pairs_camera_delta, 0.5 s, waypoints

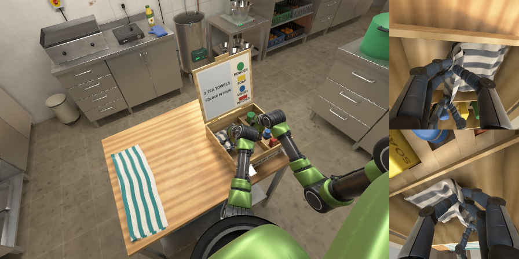R 316 38 1054, -10 62 78, 16 78 -60, 0, tips 0 1 144, 12 20 145, -12 13 150. L 206 86 1025, 11 53 84, -47 -72 51, 0, tips 0 6 143, 12 -11 145, -12 -7 148. Base. Camera 952, -11 -64 -76

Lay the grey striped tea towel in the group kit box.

R: position x=+28 y=+56 z=-1 rotation rx=-2.8 ry=+2.1 rz=+0.9 thumb thumb_x=+0 thumb_y=+13 thumb_z=-8 index index_x=+0 index_y=-5 index_z=-1 middle middle_x=+0 middle_y=-23 middle_z=-10 | L: position x=+26 y=+59 z=-1 rotation rx=-2.6 ry=+1.1 rz=-0.6 thumb thumb_x=+0 thumb_y=-11 thumb_z=-6 index index_x=+0 index_y=+8 index_z=-3 middle middle_x=+0 middle_y=+14 middle_z=-7 | base forward=+0 left=+0 turn_left=+0.0
